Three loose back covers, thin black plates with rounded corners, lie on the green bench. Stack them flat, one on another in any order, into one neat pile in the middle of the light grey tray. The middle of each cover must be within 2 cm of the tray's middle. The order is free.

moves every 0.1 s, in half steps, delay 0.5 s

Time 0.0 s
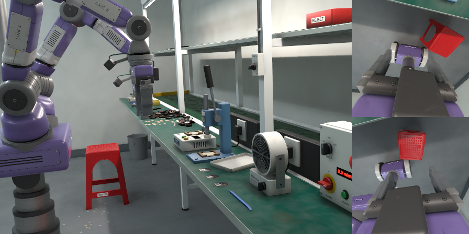C510 R476542511500600500523500403094e409450504 L465560606500600500523500403094e407456620

hold
R503508506500508500500
R510520512502518500500
R518534521502528500500
R523544528502534498500
R527548534502536498500
R527548536502536498500
R529548535502536498500
R529548535504536497500
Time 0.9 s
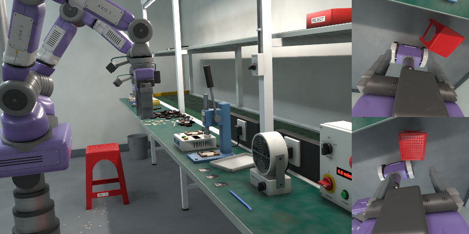C510 R478546514500600501511501401094e413452505 L465560606500600500523500403094e407456620

R527548538504536497500
R528548540502534498500
R528548540502534498500
R528548540504536499500
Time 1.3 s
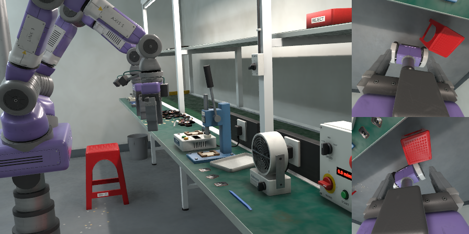C510 R483556521502600501486502401094e420454508 L465560606500600500523500403094e407456620

R528548540504536499500
R530548541502536498500
R533548545502536498500
R531550545502536498500
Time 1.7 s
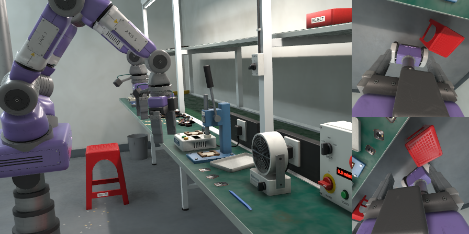C510 R490567529504600502460504408094e430459514 L465560606500600500523500403094e407456620

R530550543504536497500
R533548545504534497500
R535548544502534498500
R533548547502536498500
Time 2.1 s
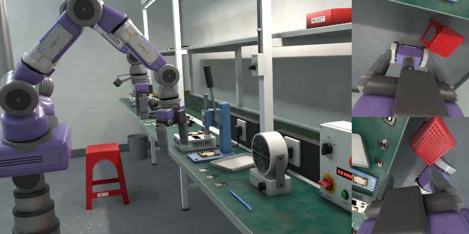C510 R496577538505600503436506423094e439466523 L465560606500600500523500403094e407456620

R533546547502536498500
R533544547502536498500
R529538537502532498500
R522530529502524498500
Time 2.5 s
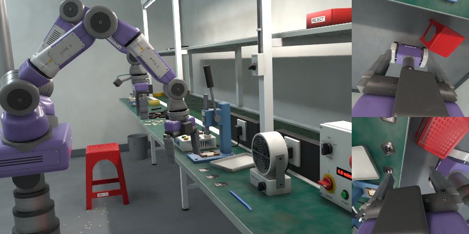C510 R505590550507600503416508447094e449478536 L465560606500600500523500403094e407456620

R511518518502516498500
R505506507
hold
hold
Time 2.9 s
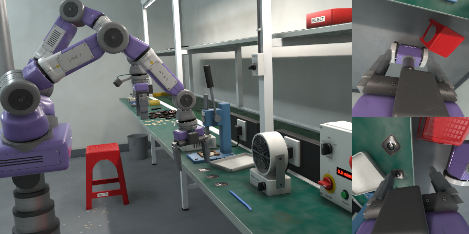C510 R512600559509600502405509471094e453489546 L465560606500600500523500403094e407456619

hold
R500506500502498500500
R500512502502494500500
R502512500
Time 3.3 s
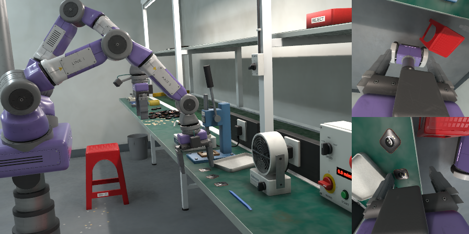C510 R513602562510599502403510479094e454492548 L465560606500600500523500403094e407456620

R502510500
R498512500
R492516499
R481516497500502502500
R468514494
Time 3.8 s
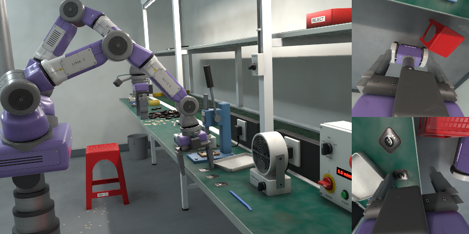C510 R513604562510599503403511476094e455493548 L465560606500600500523500403094e407456620

R456514492499502508500
R453514490498504509500
R453514490498504509500
R455514490499504508500
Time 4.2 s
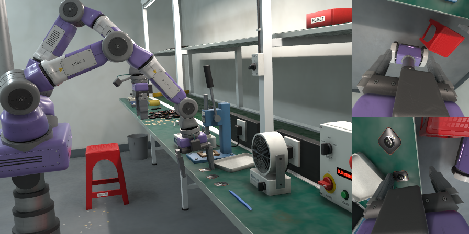C510 R513605562513599503404514477094e455493548 L465560606500600500523500403094e407456620

R459514489499504508500
R466510490
R474494493
R483478495
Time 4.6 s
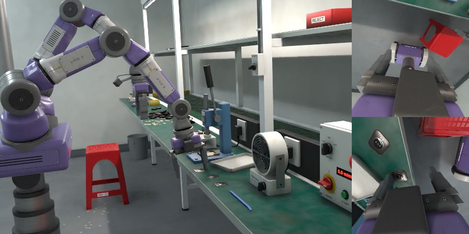C510 R508605561514599503403514478094e453490548 L465560606500600500523500403094e407456620

R496478499
R498490500
hold
hold
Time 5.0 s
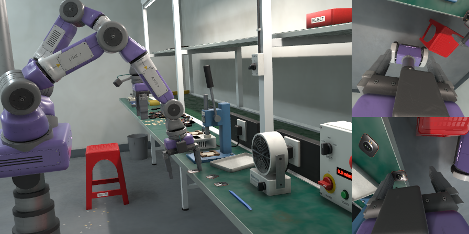C510 R501604559513599503403513480094e451485548 L465560606500600500523500403094e407456620

hold
R515496483498494500500
R534492465498486500500
R548496451500480500500
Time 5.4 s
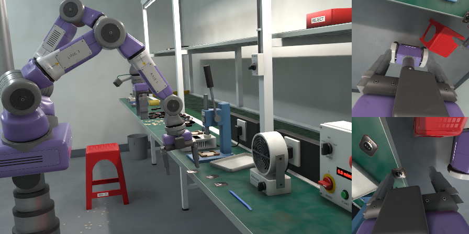C510 R501601559511599503403511480094e450483547 L465560606500600500523500403094e407456620

R555500443500478500500
R556500441500478500500
R553500446500478500500
R543500458500480500500
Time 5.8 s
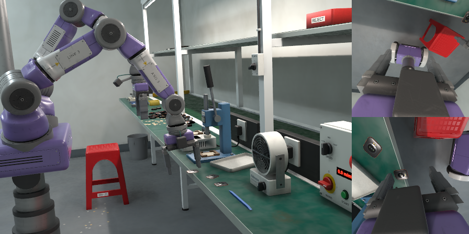C510 R503600557510599502403510477094e450484546 L465560606500600500523500403094e407456620

R531500470500484500500
R518500485
R505500495
hold
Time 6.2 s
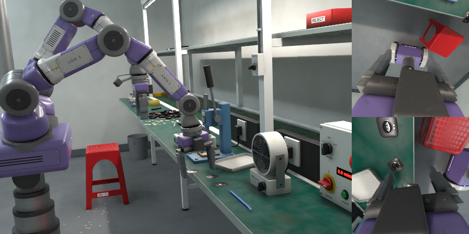C510 R515600544510599504408510461094e455489536 L465560606500600500523500403094e407456620

hold
R494514509
R491526516
R494522513
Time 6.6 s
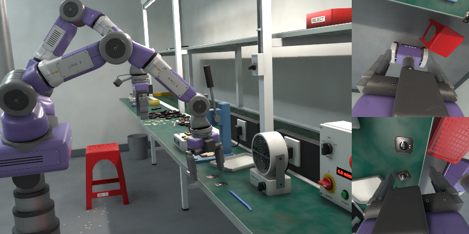C510 R521600539509599505413510453094e458494530 L465560606500600500523500403094e407456620

R499512504
R498514498
R494516499
R486518501500510502500
R476516502499522504500
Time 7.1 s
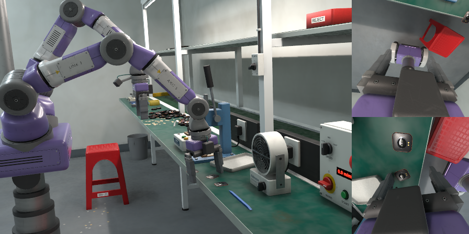C510 R519603541509599505412510453094e458496531 L465560606500600500523500403094e407456620

R470516505497530505500
R467516506497534507500
R465514506498536509500
R467514506499536508500
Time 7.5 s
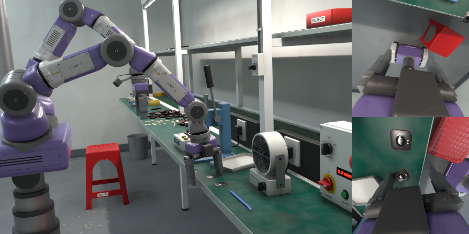C510 R519605541511599506412512454094e458496531 L465560606500600500523500403094e407456620

R469516508499536508500
R469516508499538508500
R469516508500538510500
R469516506500536510500
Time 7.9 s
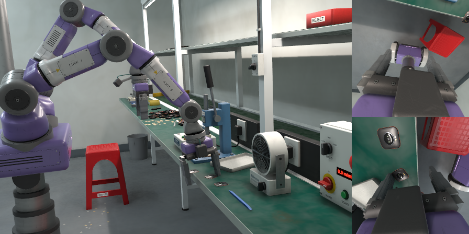C510 R516605543514599503405514472094e457493535 L465560606500600500523500403094e407456620

R470516505500536510500
R472512505500532510500
R476496502500520510500
R484480499e493482493
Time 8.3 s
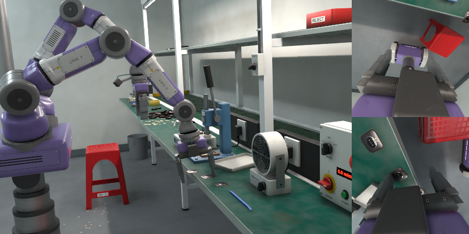C510 R513605545515599500401515500094e455490542 L465560606500600500523500403094e407456620

R496478499
R498490498
hold
hold
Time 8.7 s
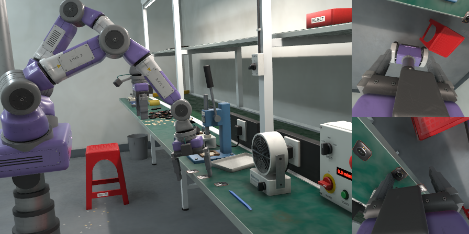C510 R510604548514599497404514524094e453490548 L465560606500600500523500403094e407456620

R502500498502490500500
R501498494502480500500
R501498492500472500500
R502500489500468500500
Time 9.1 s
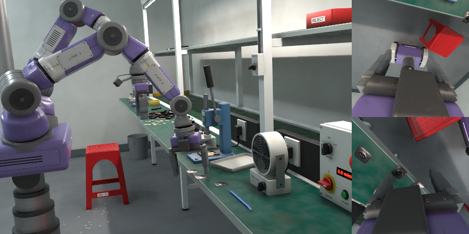C510 R508601547510599497404510528094e452487547 L465560606500600500523500403094e407456620

R502500491500468500500
R502500489500468500500
R502500489500468500500
R504502491500470500500
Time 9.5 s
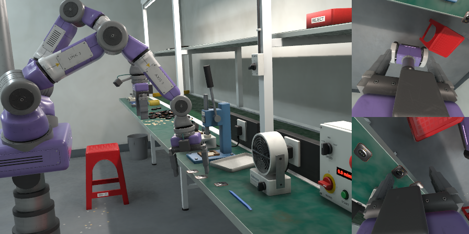C510 R508601547510599498403510520094e452487545 L465560606500600500523500403094e407456620

R507510493500474500500
R505516495502480500500
R501516496502490500500
R500512498
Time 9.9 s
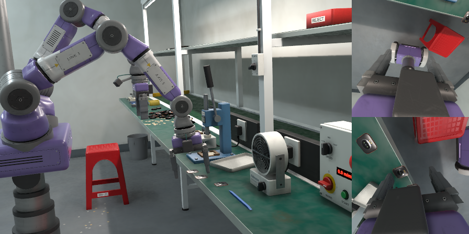C510 R508601545510599500401510496094e453486540 L465560606500600500523500403094e407456620

R498512500
R496514499
R487514498498502502500
R479514498499504504500
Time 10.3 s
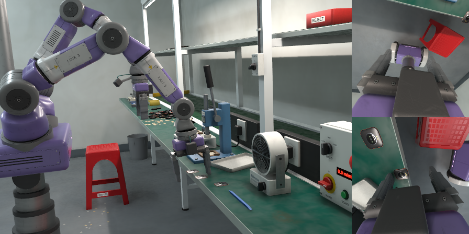C510 R509603543510599503403510476094e455488535 L465560606500600500523500403094e407456620

R475514496499506506500
R473510495499506506500
R477492496
R487476496
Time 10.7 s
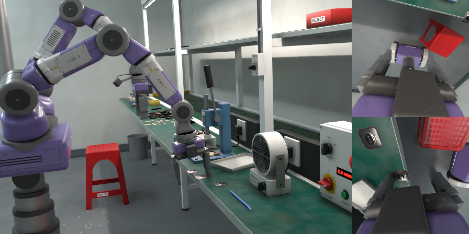C510 R509605543512599503404512475094e455488535 L465560606500600500523500403094e407456620

R498478500
hold
R500498500
hold
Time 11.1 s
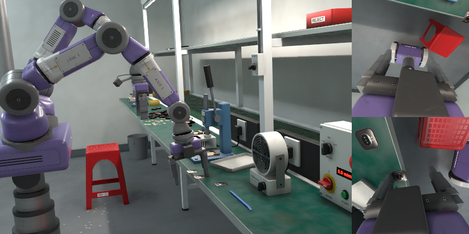C510 R506604542513599503403513478094e454486535 L465560606500600500523500403094e407456620

R500500500
hold
hold
R522496476
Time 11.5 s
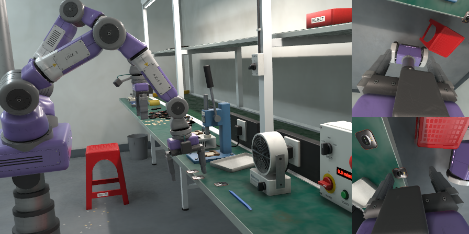C510 R505601542510599503403511479094e453484535 L465560606500600500523500403094e407456620

R546494451
R561496434
R568500429500498500500
R559500436500498500500
R542500454
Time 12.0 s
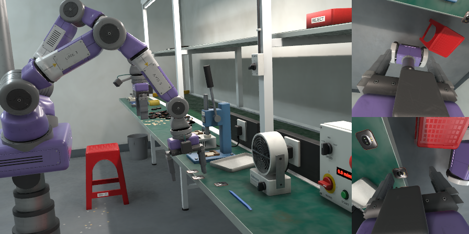C510 R506601542510599503403510478094e453485534 L465560606500600500523500403094e407456620

R522500478
R507500493
hold
hold
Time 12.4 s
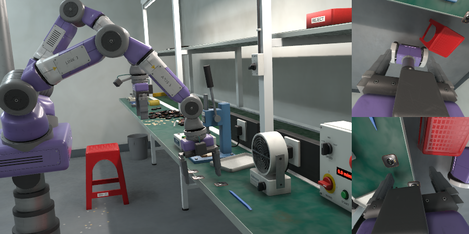C510 R518600529510599502403510478094e456491527 L465560606500600500523500403094e407456620

R498512502500498500500
R498522502
R498520502
R500512500500500498500
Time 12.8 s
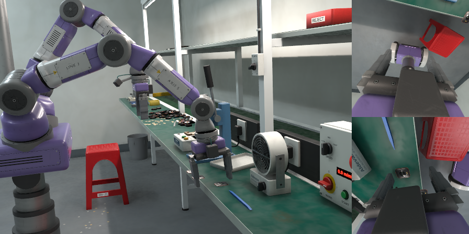C510 R523600523510599503403510478094e458496524 L465560606500600500523500403094e407456620

R498514498
R493518497
R481516495
R468516492
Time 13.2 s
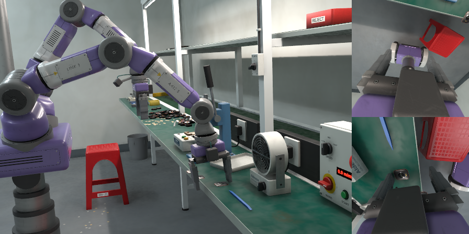C510 R523603523510599503403510477094e459498524 L465560606500600500523500403094e407456620

R457514490499502506500
R453514488
R455514490498502511500
R455514490
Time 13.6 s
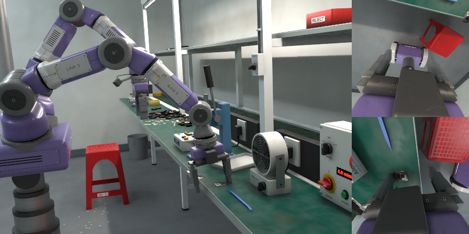C510 R523605523513599503404513477094e459499524 L465560606500600500523500403094e407456620

R457516490498502511500
R464512490
R472496493498502511500
R483478497
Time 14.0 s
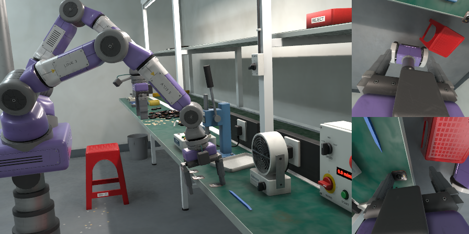C510 R517605522514599503404515478094e457494522 L465560606500600500523500403094e407456620

R494478499
hold
hold
hold
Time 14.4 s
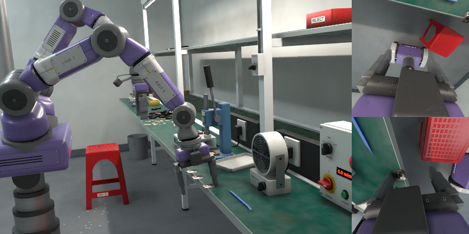C510 R512604520513599503403513479094e455490521 L465560606500600500523500403094e407456620

hold
R512508500500492500500
R520516498500486500500
R514516497500490500500
